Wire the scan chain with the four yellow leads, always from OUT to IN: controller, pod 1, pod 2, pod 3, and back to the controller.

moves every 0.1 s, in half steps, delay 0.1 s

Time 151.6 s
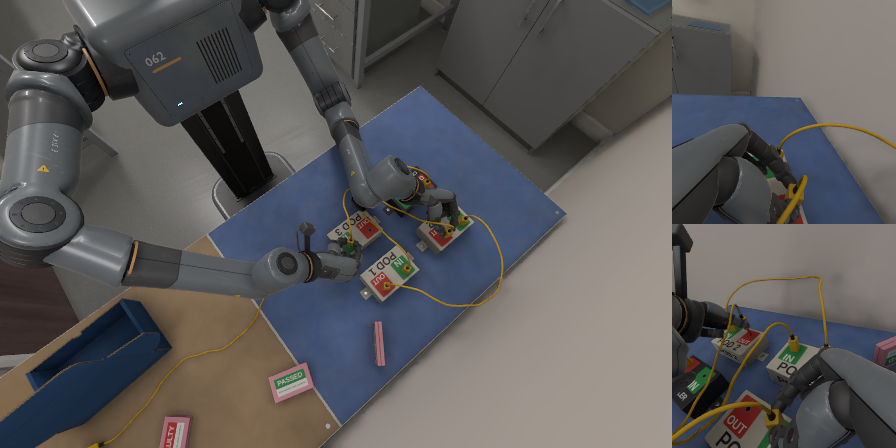C571 R505680300524568569584522450002t515533623i524558625m506545563r486543556e395601283 L564680308533570437422483440002t515466623i525441625m506455563r486457556e496672402

hold
hold
hold
hold
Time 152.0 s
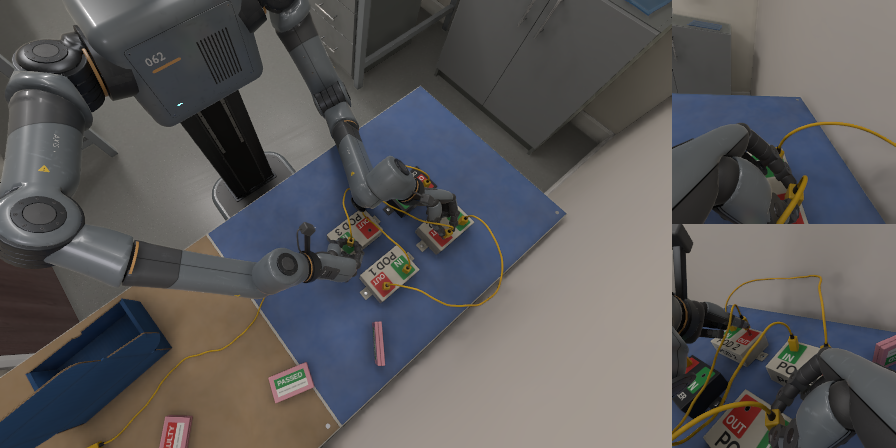C571 R505681300524568569584522450002t515533623i524558625m506545563r486543556e395601283 L564681308533570437422483440002t515466623i525441625m506455563r486457556e496672402

hold
hold
R501506502 L502504499
R502510504 L503510497
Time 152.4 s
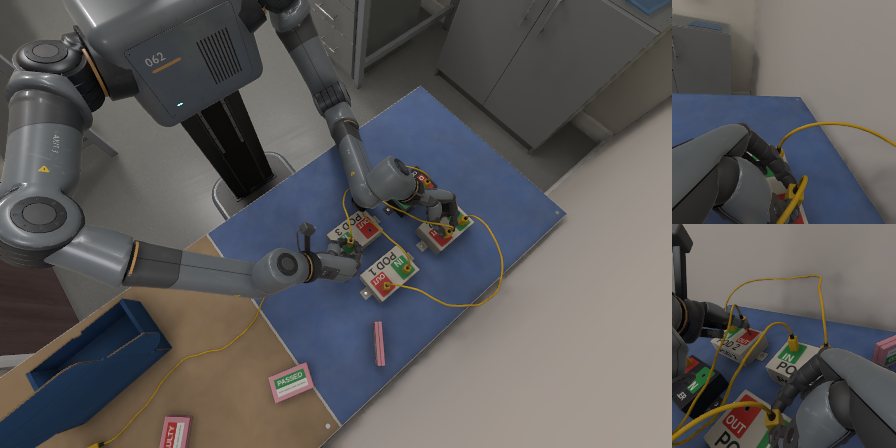C571 R505681300524568569584522450002t515533623i524558625m506545563r486543556e395601283 L564681308533570437422483440002t515466623i525441625m506455563r486457556e496672402

R501510502 L503512497
R500510500t503513496i499488495r500500501e503498501 L502512499t503485496i499514495
R501512502t503516495i499485494 L502514499t503483494i499516493
R501512502t503518494i498483493 L504514498t503480493i498519492
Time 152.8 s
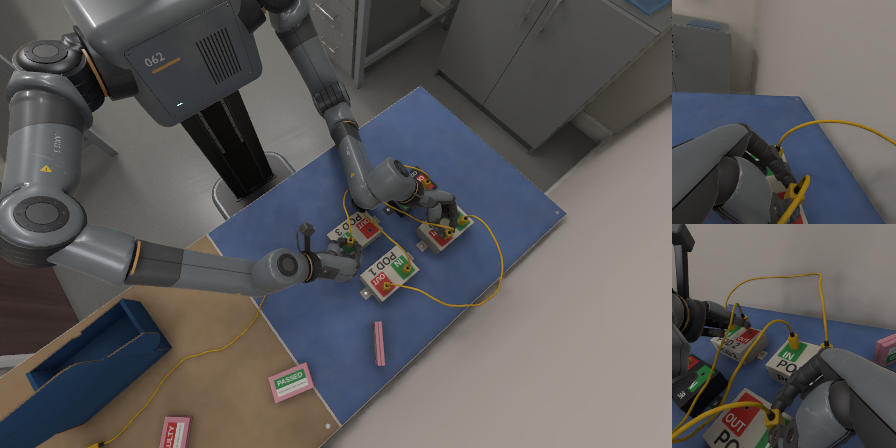C571 R505682300524568569584522450002t515533623i524557624m506545563r486543556e396602284 L565682308533569436422483440001t516466624i525441625m506455563r486457556e496672401

R503512501t504520493i499481491 L504514498t503478492i498521491
R501514502t504523492i498479490 L502514499t504476490i498523489
R501514502t505525490i498476488 L502516499t505475490i498524489
R502516499 L502520499
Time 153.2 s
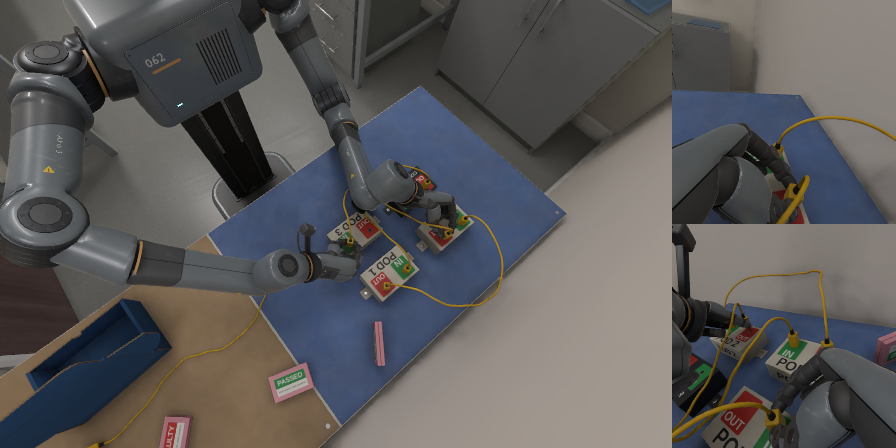C571 R505683300524568569584522450001t514533623i524557624m506545563r486543557e396602284 L565683308533569436422483440001t515465623i525441624m506455563r486457556e496673402

R502520499 L503526501
R500524500t505524491 L502532499
R498530501 L502538499
R496536502 L502542499
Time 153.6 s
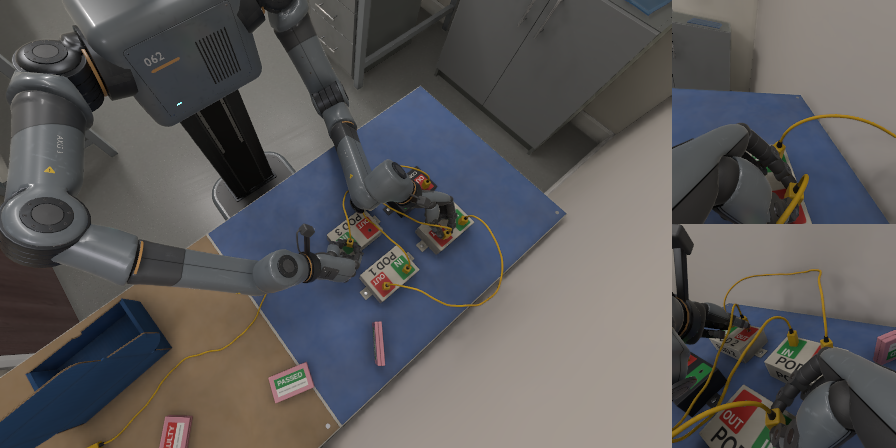C571 R505684300524568569584521449001t515534623i524557624m506545563r486543557e396604284 L564684308534568436421483440001t516465623i525441625m506455563r486457556e495673402

R496536502 L501540497
R494532502 L500528500
L500526500
hold
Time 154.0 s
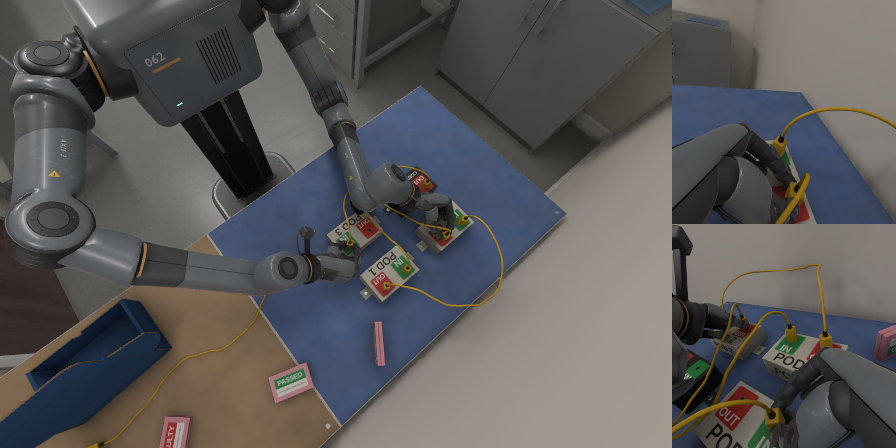C571 R505687300525568569584521449001t515534623i524557624m506545563r486543557e396606283 L564686308534568436421483441001t516465623i525441625m506455563r486457556e494674403

hold
R500508500 L503508501e503494503
R502496499 L503494501
R504494498 L503492501
hold
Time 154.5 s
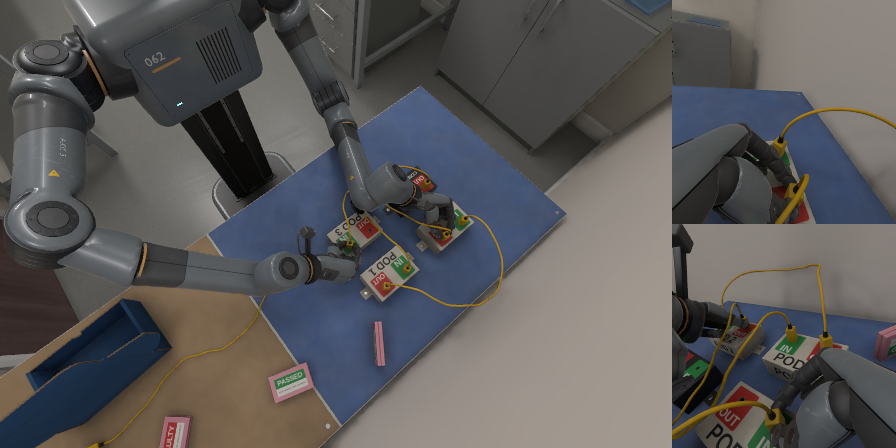C571 R505686300524568569584522450001t514534623i524557624m506545563r486543557e396605284 L565686308533570436422483440001t515465623i525441625m506455563r486457556e495673403

hold
hold
R500502500t503513496i499488495 L500502500t505478492i498522490m500500501r500501501
R500506500t501500500i500500501 L500508500t503491497i499510496m500501505r500502504
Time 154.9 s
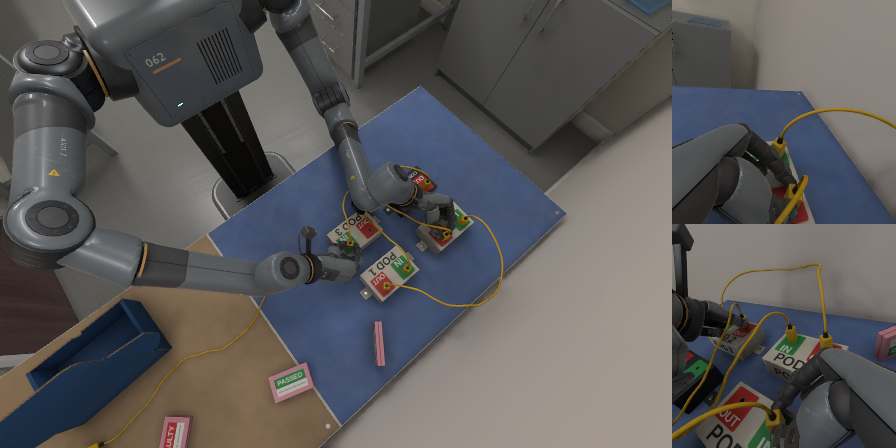C571 R505686300523568569583523450001t514534623i524557624m506545563r486543557e397604284 L565686308533570437422483440001t514465623i525441625m506455563r486457556e495673402

R500504500t500499500i500501500 L501506502t503506500i501495500m500499507r500502507
R499498498t500499500i500501500 L501498502t502511500i501490500m500501509
R496482495492498501500t500499500i500502499 L500476511503504501500t502511500i501489500m500501507r500500506
R488466488483498501500t500498500i500502500 L496450521503508501500i501493500r500501504
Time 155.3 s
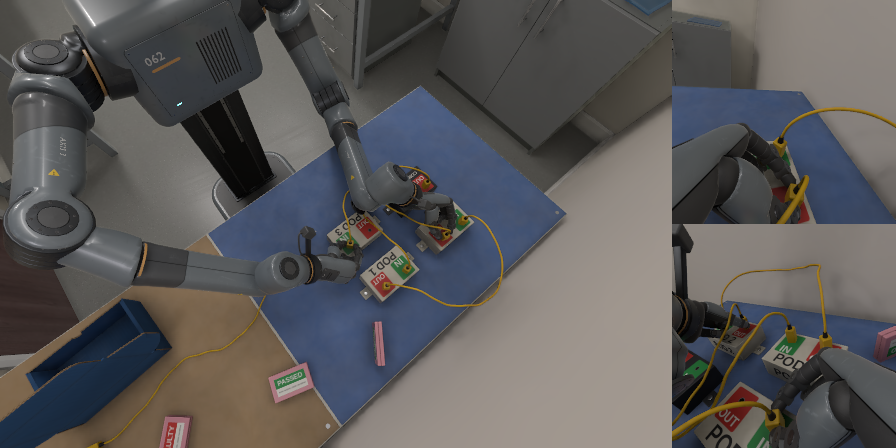C571 R505686300523568569584522450005t514531623i525560625m506545563r486543557e396603284 L565685308533570437422483440011t516473623i525435625m506456572r487459563e495673403

R472454484475496502500t501492500i501508500m500499504r500498504 L487432531504512500500t500502500i500498500
R457454481471496503500t502493500i501508500m500498507r500498506 L476422536504514500500e511500521
R445458477469496504500t502495500m500499508r500498507 L457418531504514500500e509500516
R434468477467494503500m500500506r500499505 L437422522504514500500e500502504
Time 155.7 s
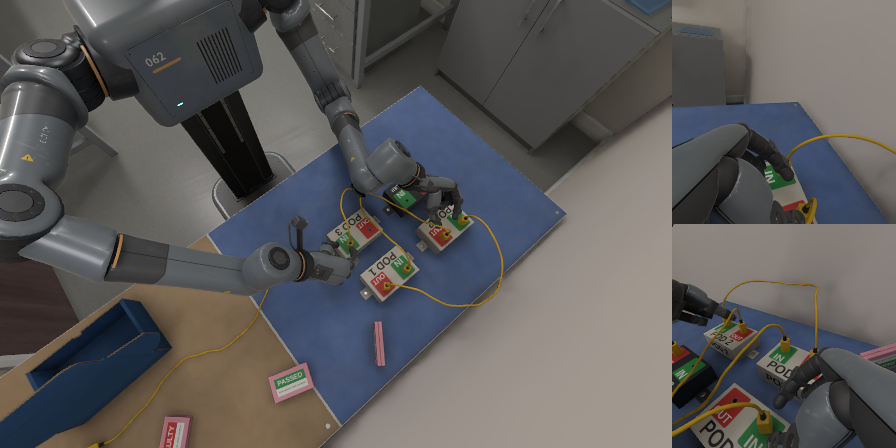C571 R500678296521579557584515448013t515525623i525566625m506544567r487541560e393591284 L562673314528572436417484446017t517477623i526430625m506456575r487460566e496673406

R428474478467494503500t501500500m500500505r500499504 L419438508505514502500e491504493
R427480480469494504500m500500503r500500502 L406452498507514501500e486504486
R425484481469494504500 L398468488507514501500e480504482
R426488483469496504500 L397480480505514502500e476504479
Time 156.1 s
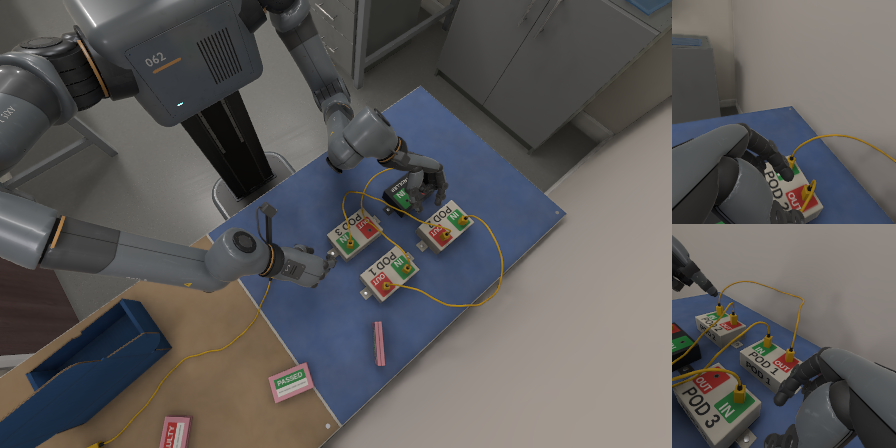C571 R485672290518591537586504449016t516524623i525569625m506543574r487540566e383577287 L546659317521574436412486455017t517477623i526431625m506456575r487460567e495674406

R436492486471496503500m500500501 L408492477504512500500e479504481
R445496488477496503500e462478513 L424498477503512501500e480504482
R447498487477496503500e445498508 L428502478503512503500e481502484
R438502487474496504500e427512506 L418508473505512502500e477502481
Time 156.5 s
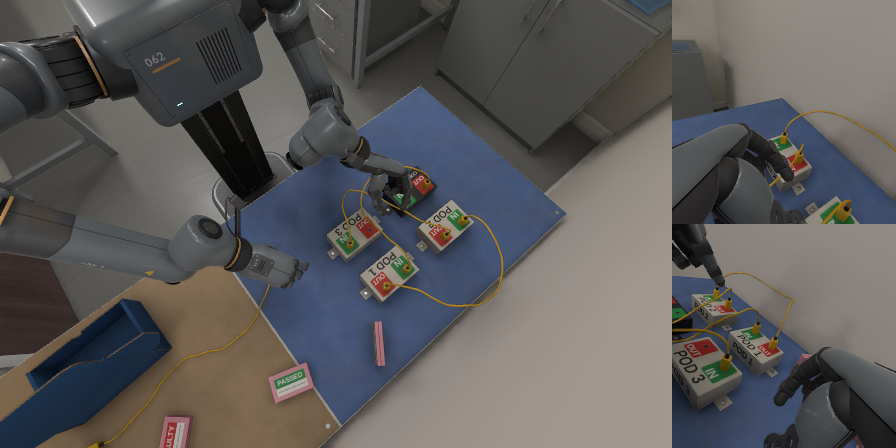C571 R471670287516597518588494452016t516524623i525569625m506543575r487540566e373569291 L526656313515576437408487462017t517477623i526431625m506456575r487460567e491675402

R426504487470496506500e414524507 L405512468504512500500e474502478
R419504488467496505500e406534513 L399518464504514500500e469502478
R421504487467496503500e406540519 L400522463505516502500e467500479
R423508486467494503500e407544526 L402526463505516502500e467500479
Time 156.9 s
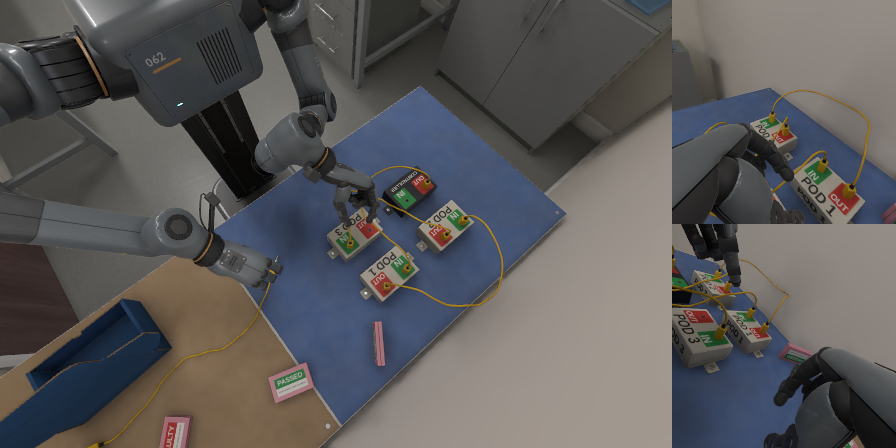C571 R456671283514599498589487456016t516524623i525569625m506543575r487540566e355574293 L506658306508578438405487471017t517477623i526431625m506456575r487460567e485675398

R424510488469494504500e410548533 L404530462505514502500e469498478
R424514490469496504500e411548541 L406534461505514502500
R422516489467496505500e419544551 L408538460505516502500e483494479
R422518489467494505500 L410542461505516502500e493492479
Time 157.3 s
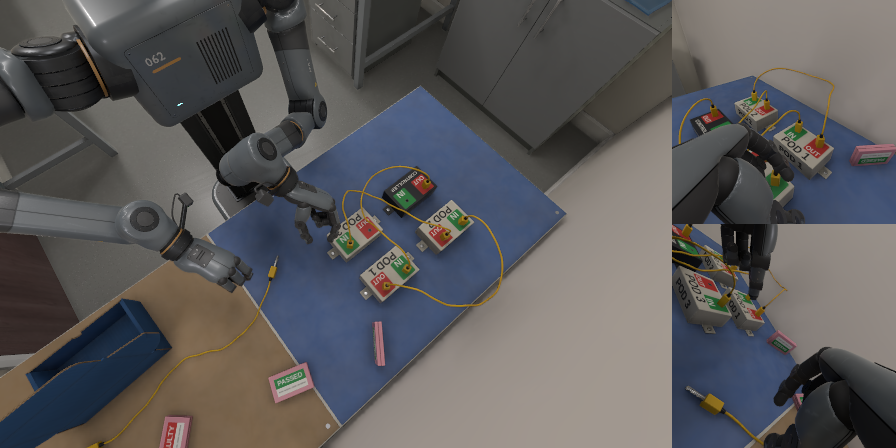C571 R440672280512596475591479464016t516524623i525569625m506543575r487540566e336584300 L485665298501581441403487480017t517477623i526431625m506456575r487460567e478675393

R424518488468494502500 L413546462505514502500e503488475
R429524490468496502500 L420552464503514503500e507486475
R433528491469496504500 L430554466503516503500e513484475
R446530494471496503500 L445554473505514502500e508488484
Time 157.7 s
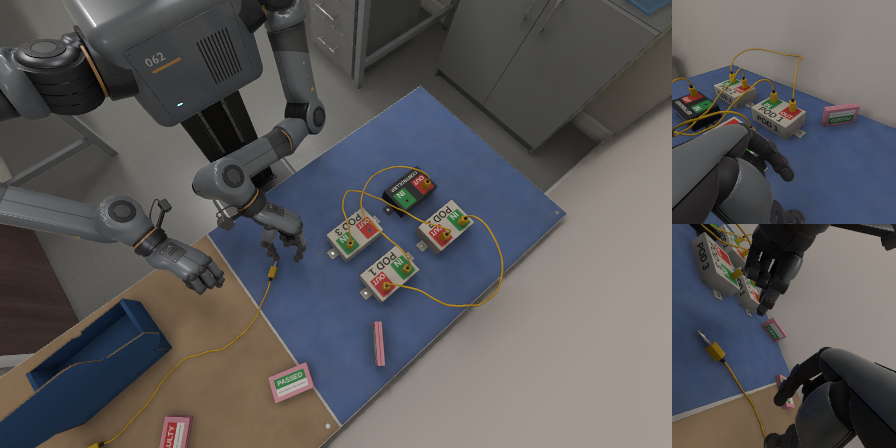C571 R422676276512586450592472474016t516524623i525569625m506543575r487540566e321590313 L464676289494583445401487492017t517477623i526431625m506456575r487460567e479671386

R460528497474496504500 L461550479504512500500e499494492
R476526499482496503500 L478542488503510501500
R487522499487498501500 L489532494501506502500
R496514500494498500500 L497520499501504502500
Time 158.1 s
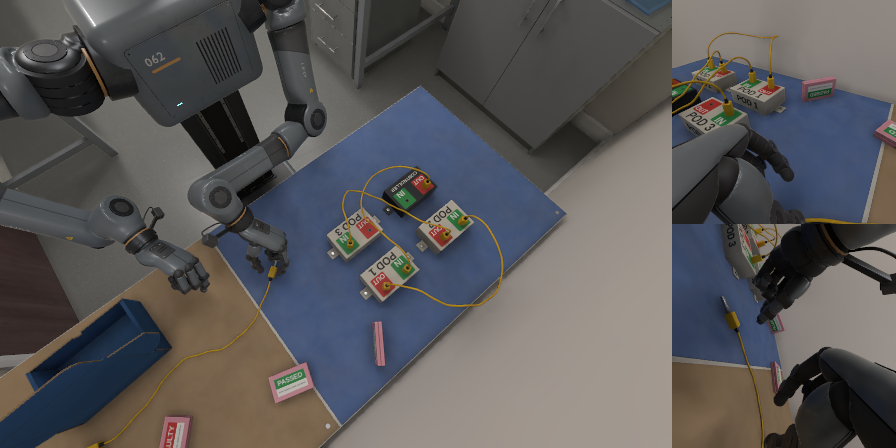C571 R414681275511577437593470481016t516524623i525569625m506543575r487540566e322590312 L457686286490584447401487499017t517477623i526431625m506456575r487460567e478671385

hold
hold
hold
hold
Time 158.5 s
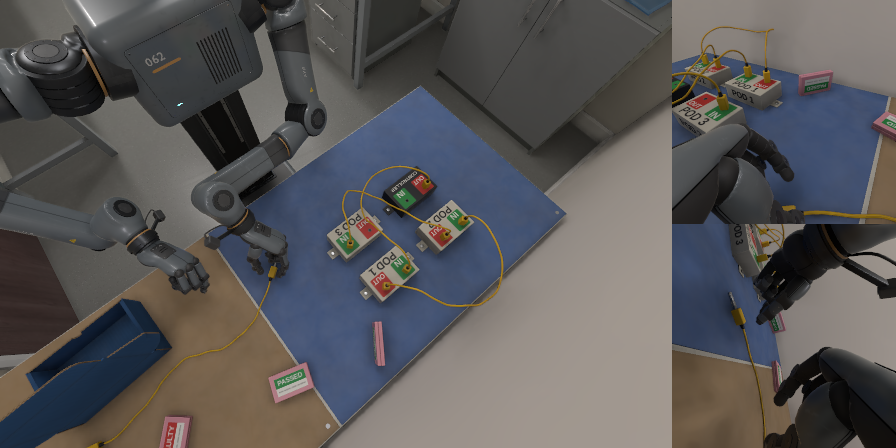C571 R414683275512575435594470482016t516524623i525569625m506543575r487540566e323590310 L456688286488585448401486501017t517477623i526431625m506456575r487460567e478671386

L499508503
L498516505
L496524506
L497530503
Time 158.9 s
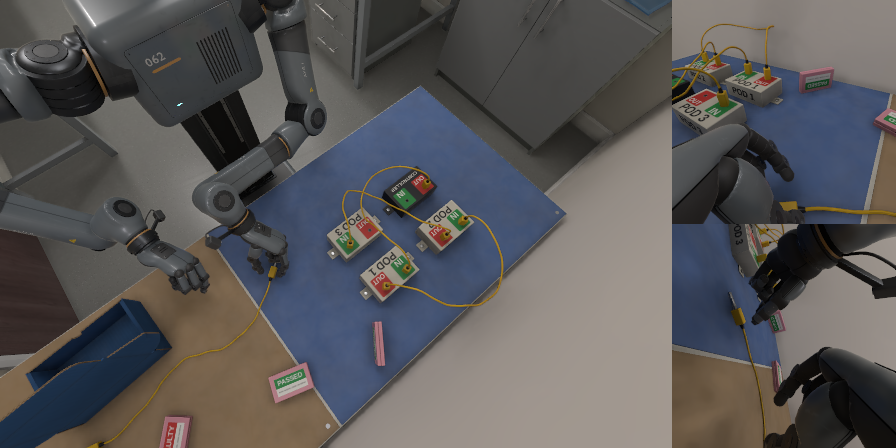C571 R414683275512575435594470482016t516524623i525569625m506543575r487540566e323590311 L456690286488585448401486500017t517477623i526431625m506456575r487460567e478672387

L499530503
L499526503
L499520503
L500514500
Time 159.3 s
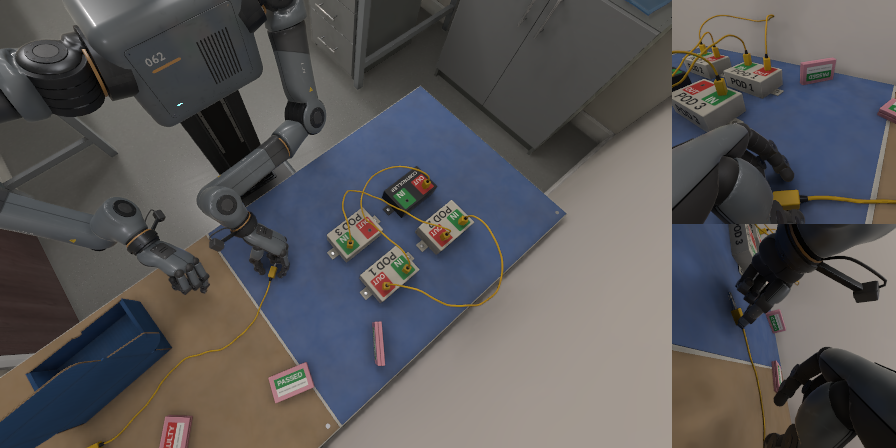C571 R414683275512575435594470482016t516524623i525569625m506543575r487540566e323590311 L455696287488585448401486500017t517477623i526431625m506456575r487460567e478673389

hold
L500502500
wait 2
L501502502t500498500i500502500
L502506504t500492500i499507500
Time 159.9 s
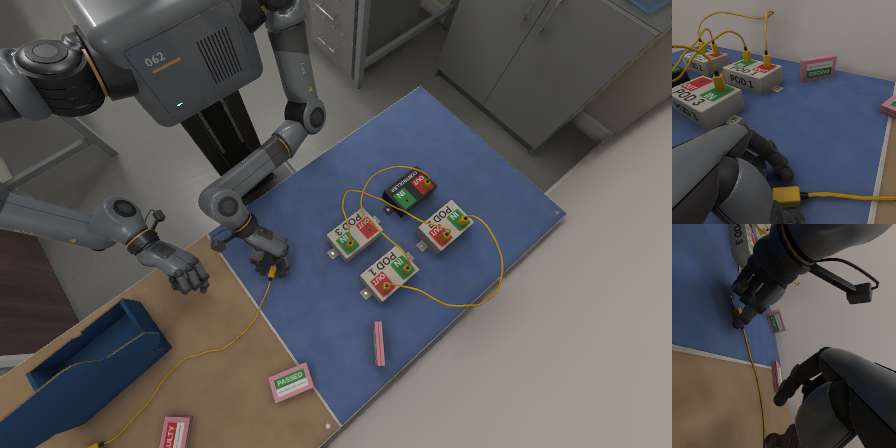C571 R414683275512575435594470482016t516524623i525569625m506543575r487540566e323590311 L455698287488585448401486500016t517477623i526431625m506456575r487460567e478673389

L502506506t500494500
L500508504t500494499i499507498m500500499r500500499
L499508503t502486496i499516495m500500497r500500497
Lt502478493i498523491
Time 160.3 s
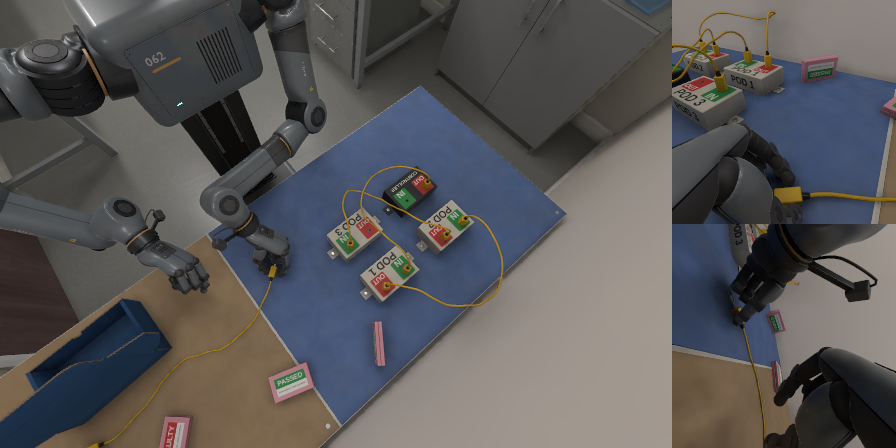C571 R414683275512575435594470482016t516524623i525569625m506543575r487540566e323590310 L456698287488584447401487500008t517470623i525435625m506456575r487460566e478673390

Lt502478492i499519492m500500497r500500497
Lt502478492i499518492m500500497r500500497
L503504501t502478492m500500497r500500497
L503498501i498519492m500500497r500500497
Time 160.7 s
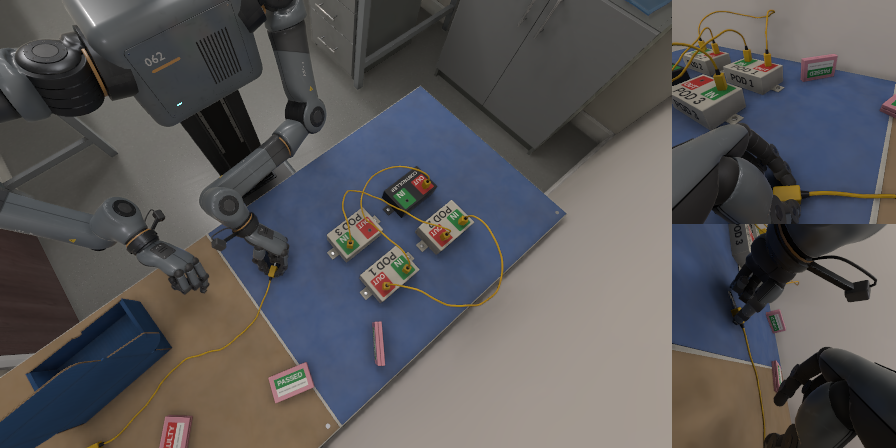C571 R414683275512575435594470482016t516524623i525569625m506543575r487540566e323590310 L455698287488584448401486501001t517467622i525442623m506456571r487460562e478673390

L501480502m500500497r500500497
L501462502e506494489
L500450500t506486496i499513495m500500497r500499498e507490484
L500452500t506494499i500507498m500500497
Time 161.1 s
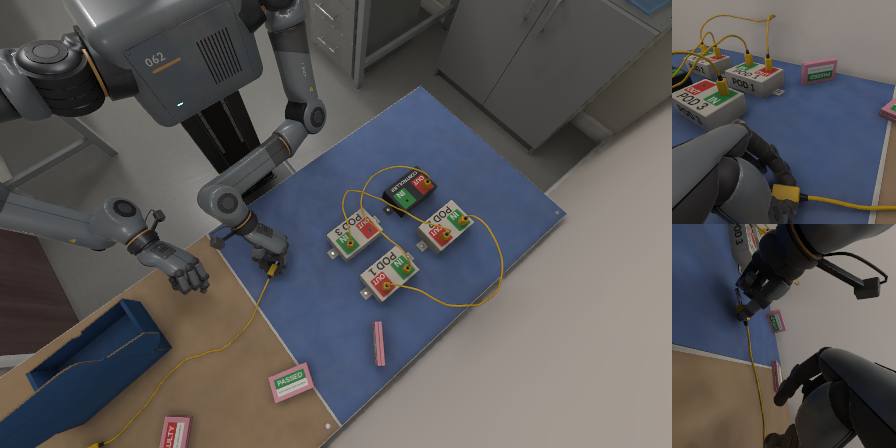C571 R414683275512575435594470482016t516524623i525569625m506543575r487540566e323590311 L456694288488584448401486500000t514465622i525441624m506456567r487460559e478673389

L498470501r500499499
L500490500m500499498r500499499
Lt502489497i499510497r500499499
hold
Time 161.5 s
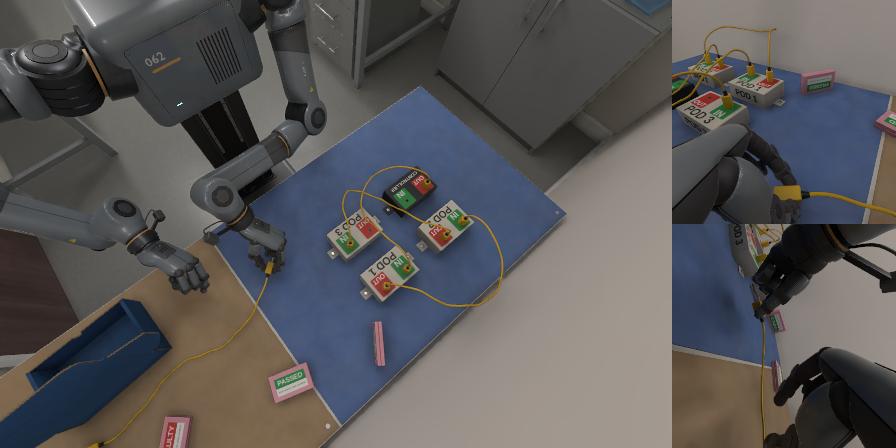C571 R414683275512575435594470482016t516524623i525569625m506543575r487540566e323590310 L456688288488585448401486500002t517467623i525440624m506456564r487459557e478672387

L502500504
L505500522503502503500
L510500546509502507500
L518498569514502512500
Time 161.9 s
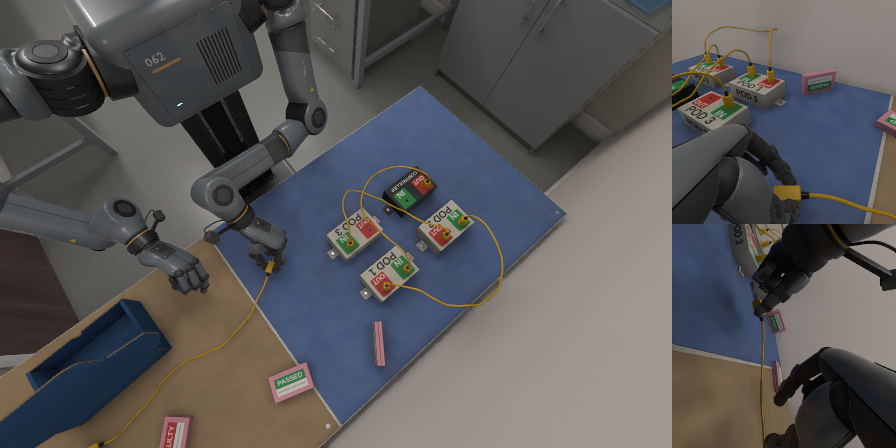C571 R414683275512575435594470482016t516524623i525569625m506543575r487540566e323590310 L456688289487585449401485501002t516466623i525440624m506455563r487458557e479672388

L526498584514504514500t503489497i499512496r500499500
L537500591515506515500t504486496i499514494e530520572
L548502595517508515500t504484495i499517493e535516579
L555502596515510515500t504481493i498519492e531512587
